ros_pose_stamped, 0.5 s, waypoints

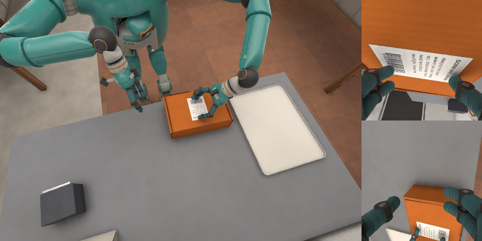R 521 -46 199, 35 15 -93, -94 7 -34, 60, tips 0 -39 146, 12 38 147, -12 38 147. L 557 183 106, -11 -64 -76, 99 -7 -8, 75, tips 0 46 146, 12 -46 147, -12 -46 147. Base. Camera 873 25 753, -39 10 -92, 27 96 -1
right_pose: {position: {x: 0.5205, y: -0.0463, z: 0.1986}, orientation: {x: -0.679, y: 0.708, z: -0.066, w: 0.181}}
right_gripper: {position: 0.0597}
right_thumb: {thumb_x: 0.0000, thumb_y: -0.0388, thumb_z: 0.1456}
right_index: {index_x: 0.0115, index_y: 0.0378, index_z: 0.1466}
right_middle: {middle_x: -0.0115, middle_y: 0.0382, middle_z: 0.1470}
left_pose: {position: {x: 0.5570, y: 0.1831, z: 0.1057}, orientation: {x: 0.676, y: 0.651, z: -0.278, w: 0.205}}
left_gripper: {position: 0.0750}
left_thumb: {thumb_x: 0.0000, thumb_y: 0.0464, thumb_z: 0.1457}
left_index: {index_x: 0.0115, index_y: -0.0458, index_z: 0.1465}
left_middle: {middle_x: -0.0115, middle_y: -0.0457, middle_z: 0.1467}
base: {forward: 0.0000, left: 0.0000, turn_left: 0.000}

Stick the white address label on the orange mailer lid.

right_pose: {position: {x: 0.5206, y: -0.0461, z: 0.1992}, orientation: {x: -0.679, y: 0.708, z: -0.066, w: 0.181}}
right_gripper: {position: 0.0601}
right_thumb: {thumb_x: 0.0000, thumb_y: -0.0391, thumb_z: 0.1456}
right_index: {index_x: 0.0115, index_y: 0.0384, index_z: 0.1465}
right_middle: {middle_x: -0.0115, middle_y: 0.0385, middle_z: 0.1470}
left_pose: {position: {x: 0.5522, y: 0.2707, z: 0.1623}, orientation: {x: 0.675, y: 0.653, z: -0.281, w: 0.201}}
left_gripper: {position: 0.0756}
left_thumb: {thumb_x: 0.0000, thumb_y: 0.0467, thumb_z: 0.1458}
left_index: {index_x: 0.0115, index_y: -0.0461, index_z: 0.1465}
left_middle: {middle_x: -0.0115, middle_y: -0.0461, middle_z: 0.1467}
base: {forward: 0.0001, left: 0.0002, turn_left: 0.000}
